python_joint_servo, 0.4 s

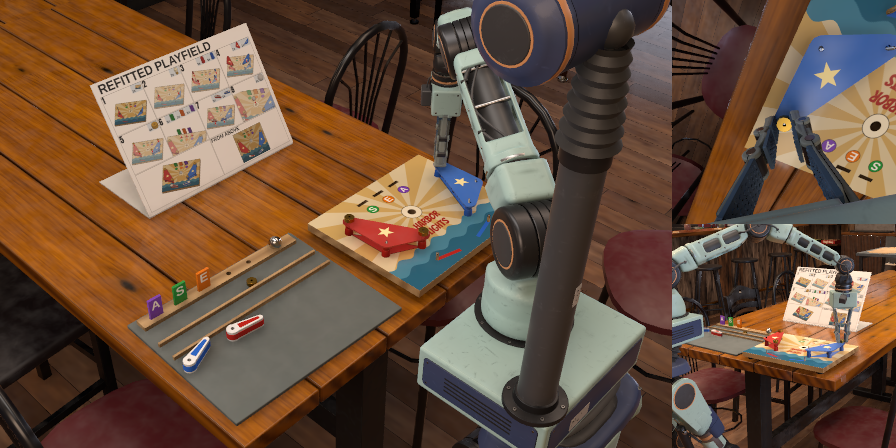R joints 32 63 -19 59 19 62 -92, 520 -428 86, 0 0 -100, -66 75 0, 19. Torso joints 365. Base. Camera -446 907 1154, 55 -57 -61, -72 -69 0
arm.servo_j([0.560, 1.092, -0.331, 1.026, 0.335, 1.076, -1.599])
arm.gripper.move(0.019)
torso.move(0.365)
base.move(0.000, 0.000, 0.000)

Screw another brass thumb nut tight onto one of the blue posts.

arm.servo_j([0.475, 1.121, -0.512, 1.034, 0.517, 1.099, -0.766])
arm.gripper.move(0.013)
